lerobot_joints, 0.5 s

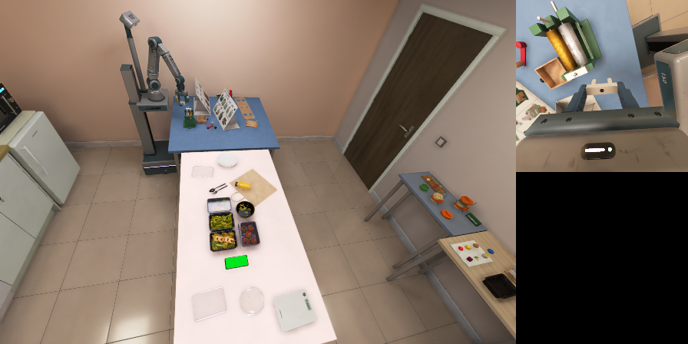R joints -17 9 -50 140 12 35 69, 321 -150 225, -1 0 -100, -94 35 1, 56. Torso joints 593. Base. Camera 398 -2323 1430, 27 64 -72, 96 -26 13
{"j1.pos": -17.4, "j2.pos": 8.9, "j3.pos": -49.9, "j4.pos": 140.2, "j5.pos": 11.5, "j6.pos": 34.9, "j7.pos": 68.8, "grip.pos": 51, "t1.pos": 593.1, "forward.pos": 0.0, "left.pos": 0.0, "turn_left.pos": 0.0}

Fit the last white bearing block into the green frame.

{"j1.pos": 2.9, "j2.pos": 20.3, "j3.pos": -44.7, "j4.pos": 122.3, "j5.pos": 19.3, "j6.pos": 44.9, "j7.pos": 38.5, "grip.pos": 41, "t1.pos": 593.1, "forward.pos": -0.1, "left.pos": 0.0, "turn_left.pos": 0.0}
